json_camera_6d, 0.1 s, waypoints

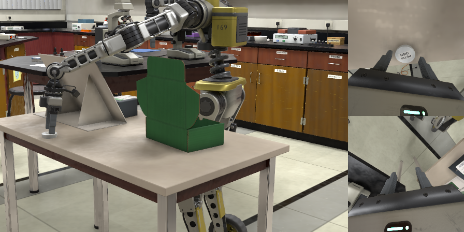R -108 -360 2407, -1 98 22, 12 22 -97, 50. L -449 44 1725, -14 98 16, 38 20 -90, 71. Base. Camera 454, 1 -98 -22
{"right": {"position": [-0.108, -0.360, 2.407], "rotation": [0.993, -0.017, 0.120, 0.121, 0.219, -0.968], "gripper": 0.050}, "left": {"position": [-0.449, 0.044, 1.725], "rotation": [0.914, 0.061, 0.400, 0.382, 0.203, -0.902], "gripper": 0.071}, "base": [0.000, 0.000, 0.000]}

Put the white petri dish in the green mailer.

{"right": {"position": [-0.108, -0.360, 2.407], "rotation": [0.993, -0.017, 0.120, 0.121, 0.219, -0.968], "gripper": 0.050}, "left": {"position": [-0.449, 0.057, 1.729], "rotation": [0.911, 0.055, 0.408, 0.390, 0.198, -0.899], "gripper": 0.069}, "base": [0.000, 0.000, 0.000]}
